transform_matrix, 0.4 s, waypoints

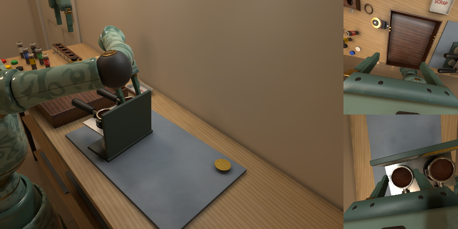R 496 -225 187, 8 -36 -93, -98 -19 -1, 68. L 466 235 337, -1 1 -100, 0 -100 -1, 110. Base. Camera 45 -960 694, 55 61 -56, 76 -65 4
right matrix: 0.171 -0.982 0.079 0.496 -0.913 -0.188 -0.362 -0.225 0.370 -0.010 -0.929 0.187; gripper: 0.068
left matrix: 1.000 -0.001 -0.006 0.466 0.000 -1.000 0.008 0.235 -0.006 -0.008 -1.000 0.337; gripper: 0.110
base: 0.000 0.000 0.000

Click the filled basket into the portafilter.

right matrix: 0.170 -0.982 0.079 0.496 -0.913 -0.188 -0.362 -0.225 0.370 -0.011 -0.929 0.182; gripper: 0.056
